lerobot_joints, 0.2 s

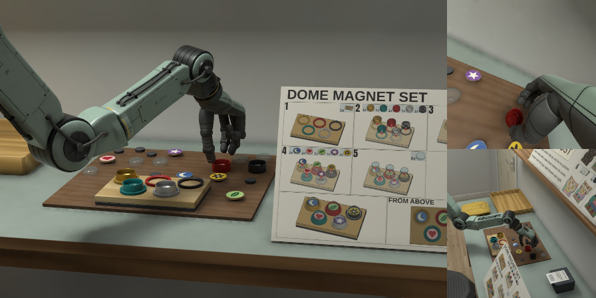R joints 29 28 83 8 -75 -12, 687 -281 57, -1 1 -100, 96 -28 -1, 51, tips 19 21 149, 31 91 150, 8 91 150, -13 48 79. Torso joints 632. Base. Camera -882 -771 622, 90 28 -32, 28 -96 -3
{"j1.pos": 28.8, "j2.pos": 27.6, "j3.pos": 83.2, "j4.pos": 7.8, "j5.pos": -75.3, "j6.pos": -11.7, "grip.pos": 44, "thumb_x.pos": 19.2, "thumb_y.pos": 20.9, "thumb_z.pos": 148.8, "index_x.pos": 30.9, "index_y.pos": 91.3, "index_z.pos": 149.9, "middle_x.pos": 8.2, "middle_y.pos": 91.0, "middle_z.pos": 149.7, "ring_x.pos": -13.5, "ring_y.pos": 48.3, "ring_z.pos": 79.3, "t1.pos": 631.7, "forward.pos": 0.0, "left.pos": 0.0, "turn_left.pos": 0.0}

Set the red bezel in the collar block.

{"j1.pos": 28.7, "j2.pos": 27.2, "j3.pos": 82.6, "j4.pos": 7.7, "j5.pos": -73.7, "j6.pos": -11.8, "grip.pos": 45, "thumb_x.pos": 19.1, "thumb_y.pos": 21.0, "thumb_z.pos": 148.8, "index_x.pos": 30.8, "index_y.pos": 90.6, "index_z.pos": 149.9, "middle_x.pos": 8.2, "middle_y.pos": 90.9, "middle_z.pos": 149.8, "ring_x.pos": -13.5, "ring_y.pos": 48.3, "ring_z.pos": 79.4, "t1.pos": 631.7, "forward.pos": 0.0, "left.pos": 0.0, "turn_left.pos": 0.0}
